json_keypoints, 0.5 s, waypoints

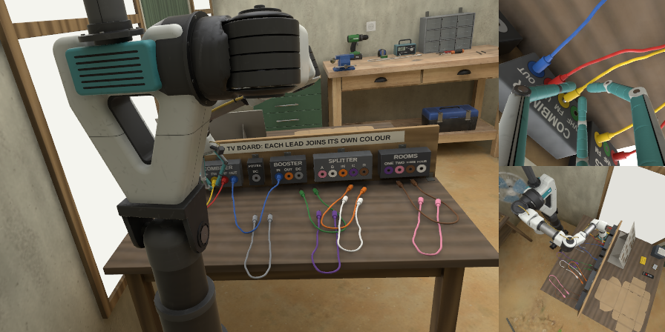R 559 159 64, 20 5 -98, -55 83 -7, 20, tips 0 -18 199, 12 9 198, -13 8 199. Base. Camera -497 -338 616, 87 29 -40, 27 -96 -11
{"arm": {"points": [535.5, 153.6, 181.2, 570.0, 143.0, 65.0, 548.0, 175.8, 62.3], "thumb": [0.0, -17.9, 198.9], "index": [12.2, 9.0, 197.8], "middle": [-13.1, 8.5, 198.6]}, "base": [0.0, 0.0, 0.000]}

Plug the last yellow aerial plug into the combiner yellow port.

{"arm": {"points": [537.7, 155.0, 182.1, 570.2, 138.1, 65.1, 539.8, 178.1, 61.7], "thumb": [0.0, -19.7, 199.4], "index": [22.0, 10.7, 200.5], "middle": [-17.6, 10.0, 198.9]}, "base": [0.0, -0.1, 0.000]}
